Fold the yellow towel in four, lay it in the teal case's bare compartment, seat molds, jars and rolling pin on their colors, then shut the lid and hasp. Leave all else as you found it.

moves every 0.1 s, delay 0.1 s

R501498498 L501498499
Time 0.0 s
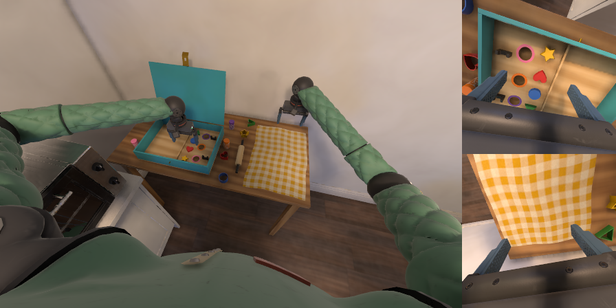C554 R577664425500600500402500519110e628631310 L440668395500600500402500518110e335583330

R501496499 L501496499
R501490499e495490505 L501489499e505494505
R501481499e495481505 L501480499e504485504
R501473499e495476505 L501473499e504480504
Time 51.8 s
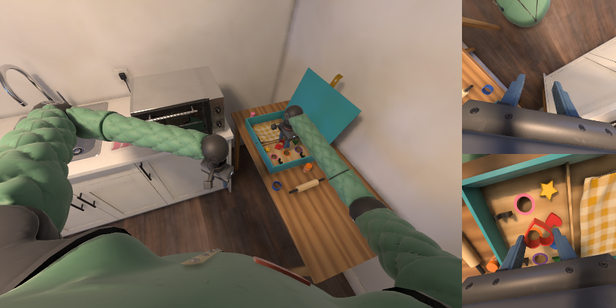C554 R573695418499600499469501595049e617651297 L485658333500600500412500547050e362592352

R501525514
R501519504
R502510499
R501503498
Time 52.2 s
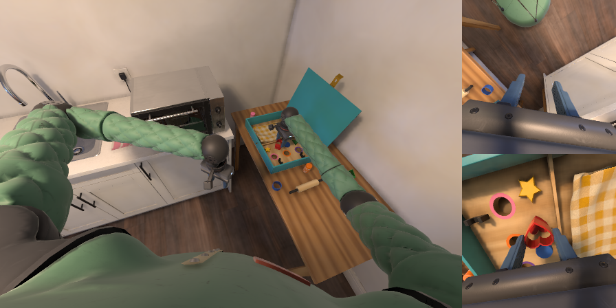C554 R573705424500600500468500595049e611650302 L485658333500600500412500547050e362592352

hold
hold
hold
hold
hold
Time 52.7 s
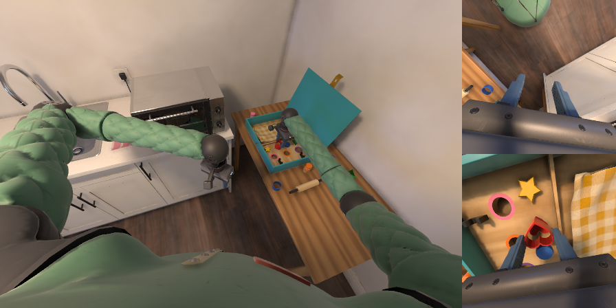C554 R573705424500600500468500595049e610650302 L485658333500600500412500547050e362592352

R502499498
hold
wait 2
R500499499
R500502499500501500500
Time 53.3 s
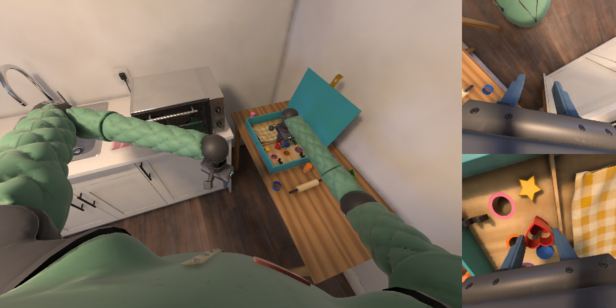C554 R573705424500600500469500595049e611650302 L485658333500600500412500547050e362592352

R500504499
R500504499e496497507
R500504499
R501504499
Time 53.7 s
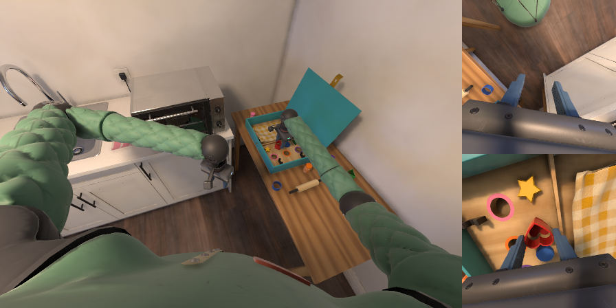C554 R573707424500600500469500595049e610650302 L485658333500600500412500547050e362592352

R500505498
R500504499
R501504499
R501502499
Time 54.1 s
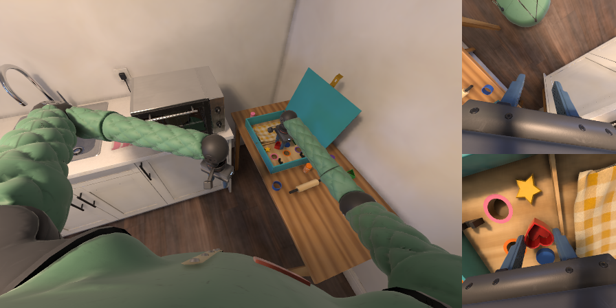C554 R573709424500600500469500595049e610651302 L485658333500600500412500547050e362592352

hold
hold
R501498499500501500510
R501498499500501500508
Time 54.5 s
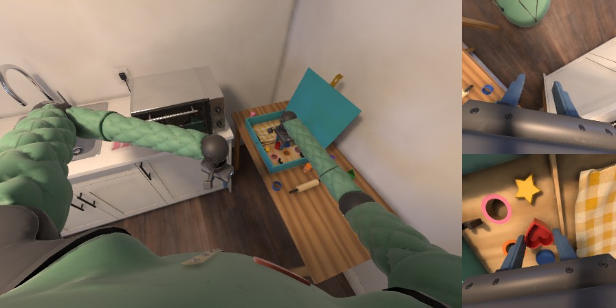C554 R573710424500600500469500595049e610651302 L485658333500600500412500547050e362592352

hold
R500498498
hold
R501498499
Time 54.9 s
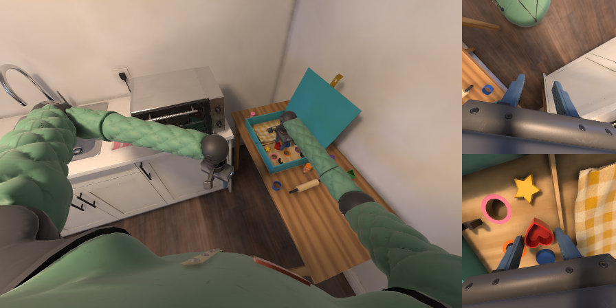C554 R573710424500600500470500595057e610651302 L485658333500600500412500547050e362592352

R501497499
R500490499
R500480499501500500503
R499469492
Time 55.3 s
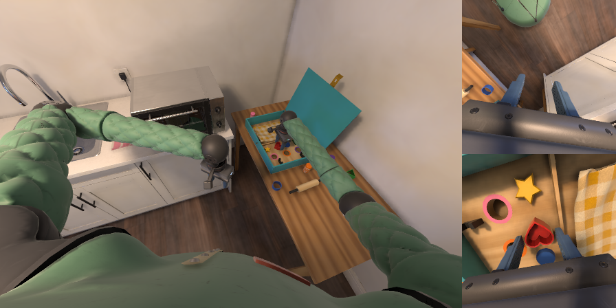C554 R573709424500600500470500595057e610651302 L485658333500600500412500547050e362592352

R498464481500500500508
R495471464e514504484
R491487450500499500506e516511472
R489498440e515516463
